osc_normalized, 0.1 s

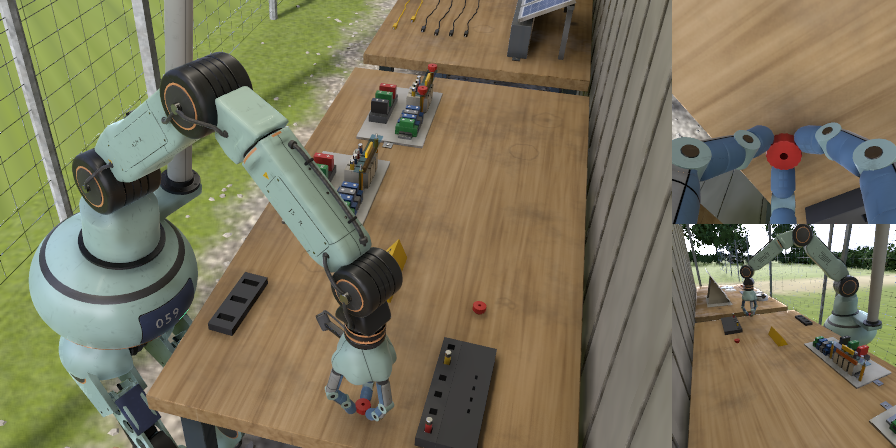R 544 -58 32, 0 -1 -100, 67 74 0, 19, tips 0 -17 146, 14 9 146, -17 9 146. Base. Camera 929 -682 935, -46 65 -60, 82 57 0

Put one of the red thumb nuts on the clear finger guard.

[-0.081, 0.123, 0.037, 0.000, -0.002, 0.155, 0.94, 0.000, 0.000, 0.000, 0.000, 0.000, 0.000, 0.000, 0.000, 0.000, 0.000, 0.000, 0.000]
